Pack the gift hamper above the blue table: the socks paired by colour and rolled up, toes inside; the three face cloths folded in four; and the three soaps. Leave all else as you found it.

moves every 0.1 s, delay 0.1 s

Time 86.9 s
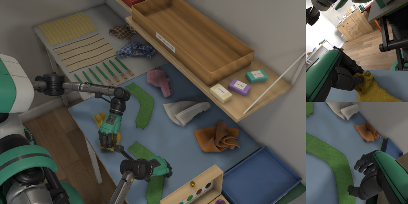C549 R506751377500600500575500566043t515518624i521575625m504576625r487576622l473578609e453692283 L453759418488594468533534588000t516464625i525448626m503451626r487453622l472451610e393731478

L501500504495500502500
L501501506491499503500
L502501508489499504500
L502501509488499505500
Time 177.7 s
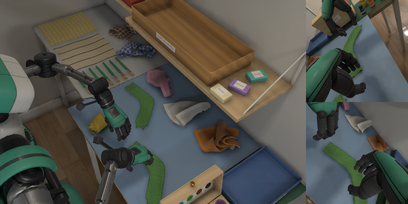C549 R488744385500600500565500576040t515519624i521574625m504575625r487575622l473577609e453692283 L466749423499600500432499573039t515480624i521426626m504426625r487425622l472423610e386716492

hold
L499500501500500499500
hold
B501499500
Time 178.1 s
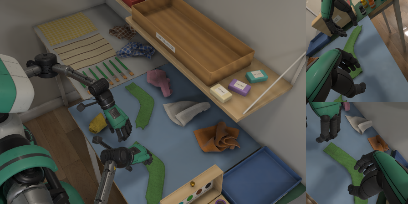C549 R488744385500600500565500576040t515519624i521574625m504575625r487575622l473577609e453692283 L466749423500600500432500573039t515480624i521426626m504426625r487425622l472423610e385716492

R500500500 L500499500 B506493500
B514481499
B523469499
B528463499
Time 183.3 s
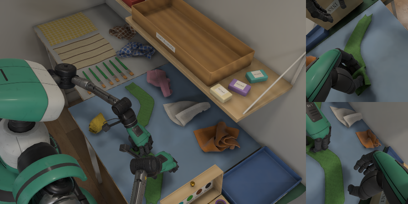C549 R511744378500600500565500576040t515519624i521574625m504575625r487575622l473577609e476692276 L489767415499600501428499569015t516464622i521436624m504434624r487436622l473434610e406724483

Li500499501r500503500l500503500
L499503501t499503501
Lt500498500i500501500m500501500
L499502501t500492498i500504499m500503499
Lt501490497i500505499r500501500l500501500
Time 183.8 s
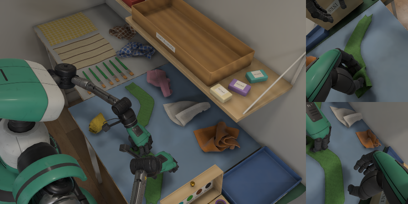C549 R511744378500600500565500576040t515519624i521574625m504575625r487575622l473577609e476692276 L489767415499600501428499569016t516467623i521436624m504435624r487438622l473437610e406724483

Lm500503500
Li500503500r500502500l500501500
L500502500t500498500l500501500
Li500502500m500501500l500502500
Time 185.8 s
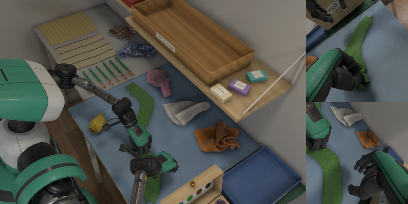C549 R511744378500600500565500576040t515519624i521574625m504575625r487575622l473577609e476692276 L489767415499600501428499569000t516457622i521443624m504445624r488446622l472444610e406724483

R497504508500493500500 L498499505
R495506511500490500500 L498497507
R494508512500489500500 L497496509
R493508511500488500500 L497496510t500494498
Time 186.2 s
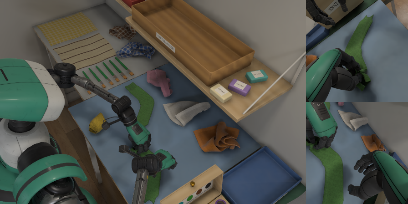C549 R509746381500600500556500583040t515519624i521574625m504575625r487575622l473577609e478694277 L488766417499600501428498569000t516456622i521443624m504445624r488446622l472445610e405723484

R492507510500489500500 L496498511
R491506510500489500500 L496499512
R491506509500489500500 L496500514m500501499
R490507509500490500500 L496500515
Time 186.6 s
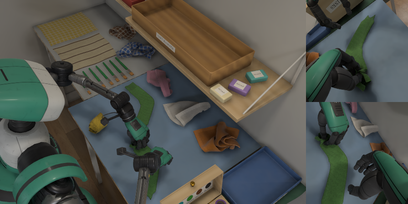C549 R506749386500600500542500591040t515519624i521574625m504575625r487575622l473577609e481697280 L486766422499600501428498569000t516456622i521442624m504445624r488446622l472445610e402723486

R490507509500490500500 L495500516
R489506508500489501500 L495499516m500501500
R490504507500490501500 L495499515
R492503505501493500500 L496500512
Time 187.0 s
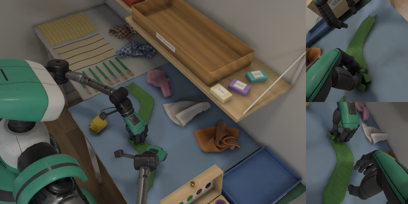C549 R501752390500600499526501597040t515519624i521574625m504575625r487575622l473577609e484700282 L484766429499600501428498569000t516456622i521442624m504445624r488446622l472445610e396722489

R495502503501496500500 L497500509501500501500
R498501501500498500500 Lr500501500
hold
hold
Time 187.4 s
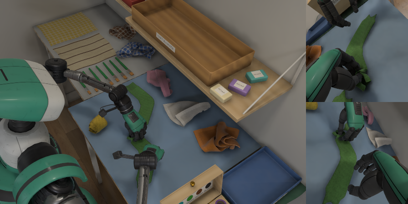C549 R500753390500600500522500598040t515519624i521574625m504575625r487575622l473577609e485701283 L483766432498600502428497569000t516456622i521442624m504445624r488447622l472445610e395722489

hold
hold
hold
R499499500
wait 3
R496505501500499500500
R491510502501498500500r500499500l500499500
R488516503501497500500t500505499i500498500m500499500
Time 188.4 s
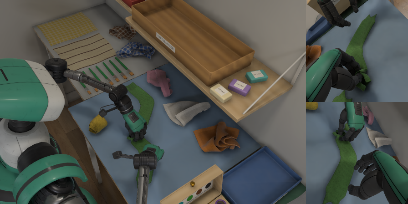C549 R499754391500600500521500598040t515519624i521574625m504575625r487575622l473577609e485701283 L483766432498600502428497569000t516456622i521442624m504445624r488447622l472445610e395722489

R487519504501496499500t500501500i500499500
R491518503501496499500t500503500i500498500
R495516501501497500500t500498500i500501500
R498514500i500501500
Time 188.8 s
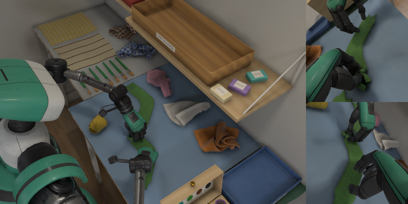C549 R494762392501600501516498599036t515522624i521572625m504574625r487574622l473576609e485703284 L483766432498600502428497569000t516456622i521442624m504445624r488447622l472445610e395722489

R500512500i500501500
R500509500
R500506500
R500503500
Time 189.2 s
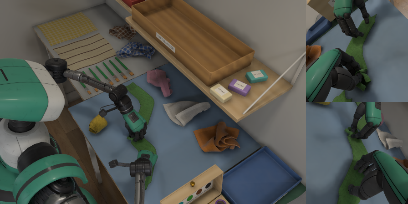C549 R494767392500600502515498599039t515520624i521574625m504574625r487574622l473576609e485705284 L483766432498600502428497569000t516456622i521442624m504445624r488447622l472445610e395722489

hold
hold
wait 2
R500501500
hold
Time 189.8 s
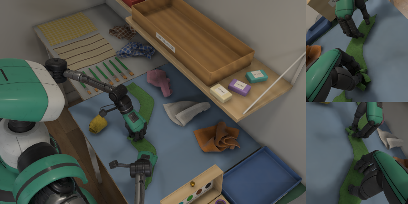C549 R494767392500600502515498599039t515520624i521574625m504574625r487574622l473576609e485705284 L483766432498600502428497569000t516456622i521442624m504445624r488447622l472445610e395722489

R500502500
R500502500
R500502500
R500503500t500503500i500499500r500495500l500495500
R500502500t500508500i500497500m500499500
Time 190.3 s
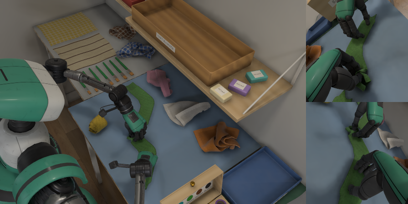C549 R494768392500600502515498599039t515520624i521573625m504574625r487574622l473576609e485705284 L483766432498600502428497569000t516456622i521442624m504445624r488447622l472445610e395722489

Rt501512498i500494499m500498499
Rt501511498m500497499r500498500l500498500
Rt501510498i500494499m500496500r500497500l500497500
R500501501m500496500l500497500
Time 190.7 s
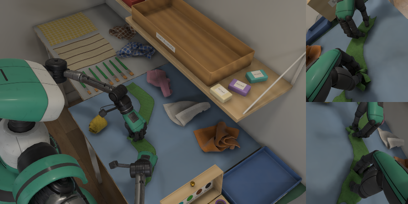C549 R494768392500600501515498599026t516530623i521569624m504572624r487569622l473571609e485705284 L483766432498600502428497569000t516456622i521442624m504445624r488447622l472445610e395722489

R500501501t500505499i500496499m500497500r500497500l500497500
R500501502t500505499i500496500m500497500r500497500l500497500
R500501502i500496500m500497500r500497500l500497500
R501501502t500503500m500497500l500497500
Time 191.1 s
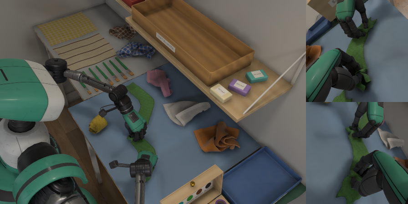C549 R494768393500600502515498599014t516537621i521564624m504567624r487565622l473567609e486706285 L483766432498600502428497569000t516456622i521442624m504445624r488447622l472445610e395722489

R501502502t500503499i500497499m500497500r500497500l500497500
R500501502i500497499m500497500r500497500l500497500
R500501502t500503500i500497500
R501501502t500502500
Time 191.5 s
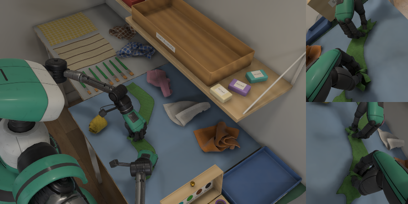C549 R494768394501600502515498599006t516541620i521560623m504563624r487561622l473563609e486707286 L483766432498600502428497569000t516456622i521442624m504445624r488447622l472445610e395722489

R501501502t500502500m500499500r500499500l500499500
R501502502t500503500i500498500m500499501r500498500l500498500
Rm500499501r500498500l500498500
R500501501t500504499i500498500m500499501r500498500l500498500
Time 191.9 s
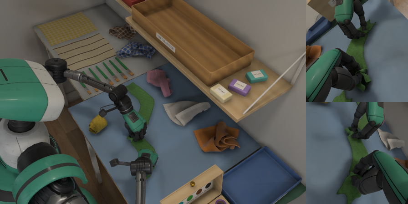C549 R495768395500600502515498599002t516541621i521557623m504560623r487559622l473561609e487708286 L483766432498600502428497569000t516456622i521442624m504445624r488447622l472445610e395722489

Rt500505498i500497499m500498500r500497500l500497500
hold
hold
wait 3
R500496500 L500496500
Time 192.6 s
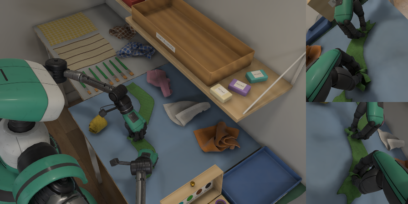C549 R495768395500600502515498599001t516542621i521557624m504558624r487556622l473558609e487708287 L483766432498600502428497569000t516456622i521442624m504445624r488447622l472445610e395722489

R500490500 L500491501500500499500
R500483501 L500485502
R500479502i499496499 L500482502
R500479503 L500483503499500500500
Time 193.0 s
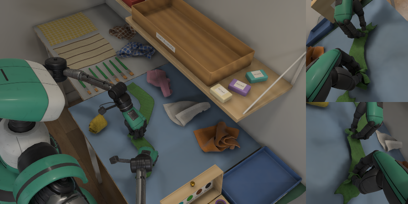C549 R495762395500600502515498599000t516542621i521557624m504558624r487556622l473558609e487706286 L483760432499600502428498569000t516456622i521442624m504445624r488447622l472445610e395720490

R500482504 L500485504
R500485507m500499500 L500487508
R500487512r500499500 L501489512500501500500
R501489520500501500500 L501490520
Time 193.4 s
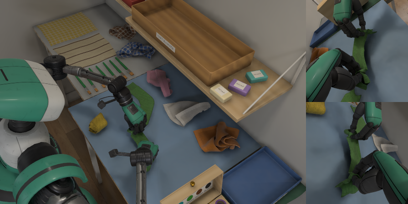C549 R495756399500600502515498599000t516542621i520557624m504557624r487556622l473558609e489707289 L483755435499600501428499570000t516456622i521442624m504445624r488447622l472445610e394718491

R501490527l500499500 L502491528500501500500e492491506
R501491535500501500500 L502492536
R501492540500501500500t501505499 L502492541500501500500
R501493544 L502493544
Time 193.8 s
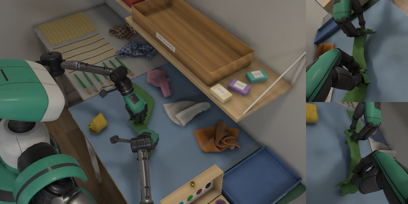C549 R495752412500600502517499599000t516542621i520557624m504557624r487555622l473557609e497715304 L484751449499600501429499571000t516456622i521442624m504445624r488447622l472445610e391715493

R501494545500501499500i500495499e515511548 L503495545500501500500
R501495543t500505498m500499500r500499500 L503497544
R501497541500501499500t500506498l499499500 L502497542501501500500
R501500541501502500500i500494498m500498500 L502500542
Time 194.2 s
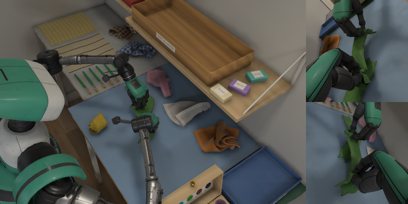C549 R495750431500600501518499598000t516543622i521557625m504557624r487555622l473557609e502719324 L485749468499600501430499572000t516456622i521442624m504445624r488447622l472445610e389713494

R501501542r500499500 L503501543500501500500
R501502543l500499500 L503503544500501500500
R502503545500501499500 L503504546
R502505545 L503506546501501500500
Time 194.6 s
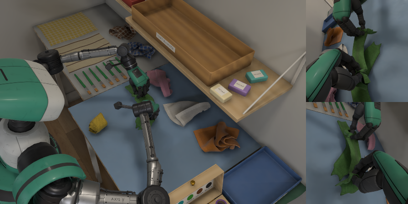C549 R496751449500600501520499598000t516543622i521557625m504556624r487554622l472556609e502721342 L486750486499600500431499572000t516456622i521442624m504445624r488447622l472445610e391713494

R502507543501501499500 L503507543
R501507537e494498532 L502507537501501500500
R501507530501501500500t501507498 L501507531501501500500
R500508519501502500500 L500508520
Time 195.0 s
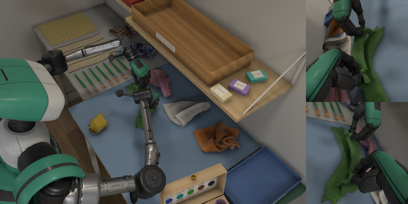C549 R496754465500600501521499598000t516543622i521557625m504556624r487554622l472555609e499720357 L486754503499600501432499574000t516456622i521442624m504445624r488447622l472445610e396712492

R499508510r500499500 L500508511501501500500
R499510504i499493498m500498499l500499500 L498509504e501499499
R499511501 L498510501e498500500
R497512499 L497511500
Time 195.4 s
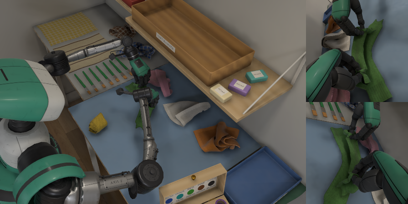C549 R496758468500600501522499597000t516543622i521558625m504556624r487553622l472555609e497721360 L486757506499600501433499574000t516456622i521442624m504445624r488447622l472445610e398712491

R496514498t501507497 L496514498
R496511497r500499500 L496510497
R496508497 L496507497
R497504498i500493498m500498500 L497504498
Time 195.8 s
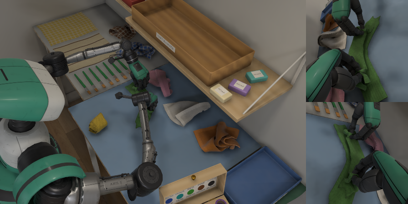C549 R494763467500600502522498597000t516543622i520557625m504556624r487552622l472555609e497724359 L485762505499600501433498574000t516456622i521442624m504445624r488447622l472445610e396714492

R499502499
hold
Rt501508497l500499500
Ri500493497 L500499499
Re496508501
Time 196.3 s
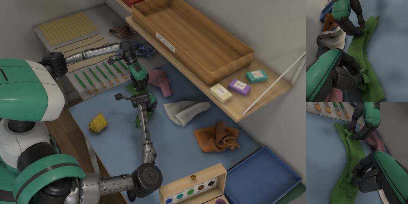C549 R494764467500600502522498597000t516542622i521557625m504555624r487552622l472554609e496724358 L484763505499600501433498574000t516456622i521442624m504445624r488447622l472445610e395715492

Re492516502
Ri499493498e489520503
Re490516503
R500499500
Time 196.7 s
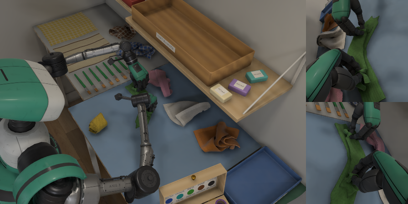C549 R494764467500600502522498597000t516542622i521557625m504555624r487552622l472554609e493731359 L484763504499600501433498574000t516456622i521442624m504445624r488447622l472445610e395715492

hold
hold
R498501499 L499502500499500499500
R497503499501500499500 L498504499498500498500
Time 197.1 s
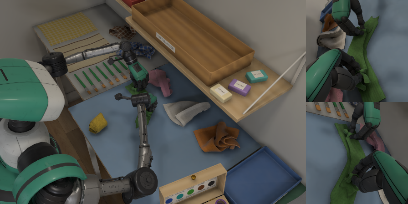C549 R494764467500600502522498597000t516542622i521557625m504555624r487552622l472554609e492732359 L484763504500600501433499574000t516456622i521442624m504445624r488447622l472445610e395715492

R497505499502500499500 L497505499497500498500
R498505498 L497505499497500498500
R498504498502500500500 L497504499497500498500
R498504498 L498504499
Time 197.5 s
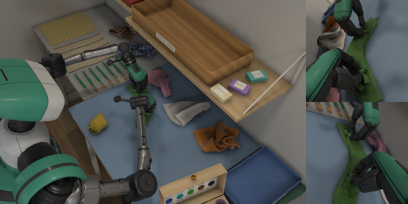C549 R493766466501600504522496597000t516542622i521557625m504555624r487552622l472554609e492733357 L483765504503600497433504574000t516456622i521442625m504445624r488447622l472445610e393717492

L498503499499500499500
hold
hold
L500499500
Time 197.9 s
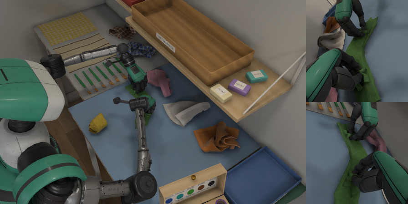C549 R492767466501600505522495597000t516542622i521557625m504555624r487552622l472554609e492734357 L483766504504600496433506574000t516456622i521442625m504445624r488447622l472445610e392718492

hold
R500500499501500499500t500504499i500495499m500500499r500502500l500502500 Lt500498499i499504499m500499500r500498500l500498500
Rt500497501i500500499m500503501r500506500l500506500 L499500500t499506502i499500500m500496501r500494500l500494500
R499501498t499489502i500506500m500508501r500511500l500509500 L499500501t499513503i500495501m500492502r500491500l500492500
R499500498500499500500t499492502i500503500m500504501r500506500l500506500 L498500502t499511503i501496501m500495501
R499500497t500489501i500508500m500507500r500508500l500508500 L498500502t500511501i501493500m500493500r500492500l500492500
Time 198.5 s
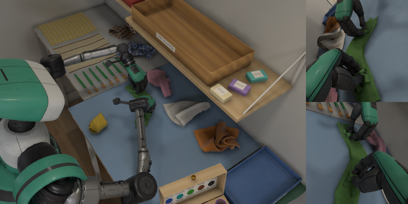C549 R492767466502600506522494597009t515536624i521560625m504560625r487560622l473561609e492734356 L482766504504600496433506574010t515464624i521440625m504439625r488440622l472438610e392717492

R499499497t500496500i500502500m500502500r500502500l500503500 L498500502t500504500i500498500m500499500r500498500l500497500
R499500497t500493500i500507500m500507500r500507500l500507500 L498500502t500508500i500494500m500494500r500494500l500494500
R500500497t500498500i500502500m500502500r500502500l500503500 Lt500505500i500498500m500498500r500498500l500498500
R500500497t500494500i500506500m500507500r500507500l500507500 L498500502t500510500i500494500m500494500r500493500l500494500
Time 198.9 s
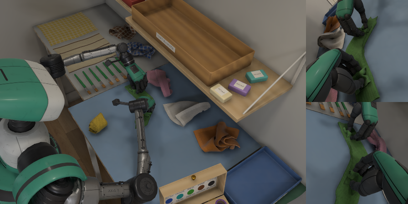C549 R492767465502600506521494598023t515528624i521566625m504566625r487566622l473568609e492735355 L482766505504600496433506574023t515472624i521434625m504434625r487434622l472432610e391717492

R500500498t500498500i500502500m500502500r500502500l500502500 L498500502t500506500i500498500m500498500r500498500l500498500
R499500498t500493500i500506500m500506500r500506500l500506500 L498500502t500510500i500494500m500494500r500494500l500494500
R499500497t500497500i500502500m500502500r500502500l500502500 L499500502t500506500i500497500m500497500r500497500l500497500
Rt500494500i500506500m500506500r500506500l500506500 L499500502t500509499i500494500m500494500r500495500l500495500
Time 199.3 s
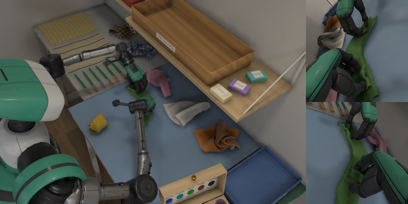C549 R492767464502600506521494598033t515523624i521571625m504571625r487572622l473573609e492735354 L481766506504600496433506574036t515481624i521429625m504429625r487428622l472426610e391717492

R500500498i500504500m500504500r500504500 L499500501
Lt501505500
Lr500499500
Lt501495501i500502500m500501500r500504500l500504499
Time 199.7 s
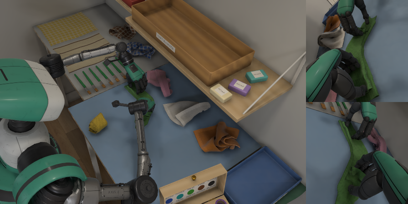C549 R492767463502600506521494598042t515519624i521575625m504575625r487576622l473578609e492735353 L481766506504600496433506574047t515487624i521425625m504425625r487425622l472423610e391717492

Lt500488500i500505500m500503500r500506500l500505499
Lt501483498i499508499m500504499
Lm500504499r500504500l500503500
Lt500494499i500504499m500504499r500504500l500505500
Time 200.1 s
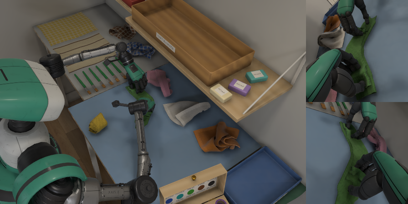C549 R492767463502600506521494598042t515519624i521575625m504575625r487576622l473578609e492735353 L481766506504600496433505574029t516473623i521431625m504428625r487430622l472428609e391717492

Lt499501501i500501500m500503500r500504500
R500498500 L499498500t499504502m500502501r500503500l500504500
R499495499 L499495499i500500501r500503500
R499491499 L498491498m500501501r500503500l501503500
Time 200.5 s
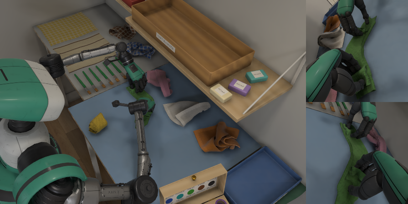C549 R492766463502600506521494598042t515519624i521575625m504575625r487576622l473578609e493735353 L480765506504600496433505574027t515474624i521433625m504431625r487435622l472433609e391717493

R499486499 L498486498i500501500m500502500r500503500
R498483499 L498482498t500505500i500495500m500496500r500492500l500491500
R498482498 L497481497t500507500i500492500m500492500r500488500l500488501
R499487499 L498487498m500493500l500489500
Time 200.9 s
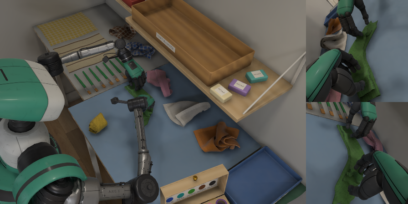C549 R491760462502600506521494598042t515519624i521575625m504575625r487576622l473578609e494733354 L479759505504600496433505574035t515478624i521428625m504428625r487430622l472427609e389715494

Lr500494500
hold
Lt500501500
R501500501t500501500i500499500m500499500r500499500l500499500
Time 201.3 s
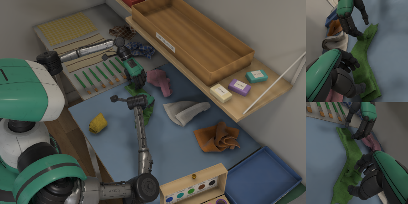C549 R491758462502600506521494598042t515519624i521575625m504575625r487576622l473578609e494732354 L479758505504600496433505574041t515481624i521425625m504425625r487424622l473422609e388715494

R502502503
R503505506t500504500i500496500m500496500r500496500l500496500 L500499500
R504508507t501505499i500499500m500499500
R504509506t500502500i500499500m500499500l500499500
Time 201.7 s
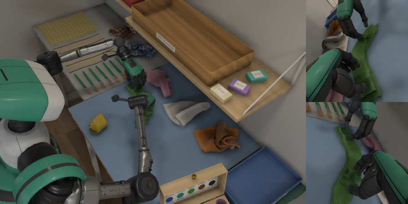C549 R492760464502600505521494598036t515522624i521573625m504573625r487573622l473575609e493733356 L479757505504600496433505574042t515482624i521425625m504425625r487424622l473422609e389715494

R503510504500501501500t500501500r500498500l500498500
R501510502t500505500i500497500m500498500
R500511500t500499500i500499500m500499500
R499509500t500505499i500498500m500498500
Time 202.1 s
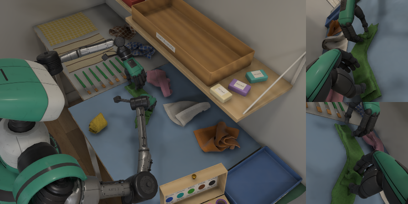C549 R493765466501600505522495597032t515525624i521571625m504572625r487571622l473573609e492734356 L479757505504600496433505574042t515482624i521425625m504425625r487424622l473422609e389715494

R500507500t500499500m500498500
R500504500t500504500m500499500
Rt501508498i500496499m500498499r500495500l500495500
Rt501512497i500494499m500497499
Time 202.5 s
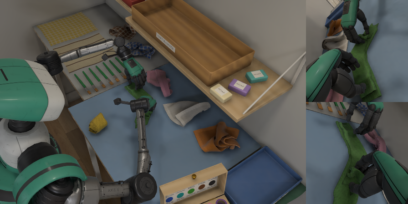C549 R493767466501600505522495597029t515527624i521570625m504570625r487571622l473573609e492735356 L479757505504600496433505574042t515482624i521425625m504425625r487424622l473422609e389715494

Rt500506499i500496500m500498500r500496500l500496500
Rt500500501i500499500r500498500l500498500
Rt499497501r500498500l500498500
R500500500t500497501i500501500m500499500r500497500l500497500
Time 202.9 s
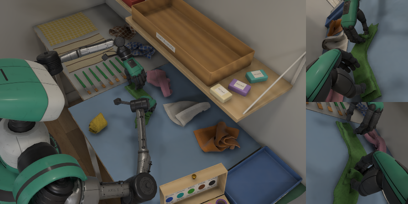C549 R493767466501600505522495597020t515533623i521566625m504568625r487564622l473566609e492735356 L479757505504600496433505574042t515482624i521425625m504425625r487424622l473422609e389715494

Rt500497501
R499501500t500497501
hold
R500501500
hold
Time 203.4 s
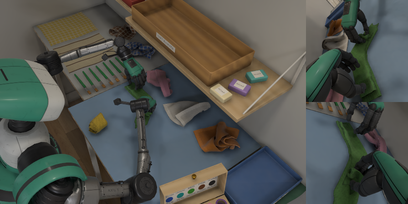C549 R493768466501600505522495597022t515530624i521567625m504567625r487563622l473565609e492735356 L479757505504600496433505574042t515482624i521425625m504425625r487424622l473422609e389715494

R500501500
Rt500498500
hold
R500499498t500497501i500502501m500502501r500502500l499502500
R499498497t500495501i500503501r500505500l499505500
R499499496t500490500i500507500m500507500r500511500l500511500
R499499497t500496500i500501500m500501500r500505500l500505500
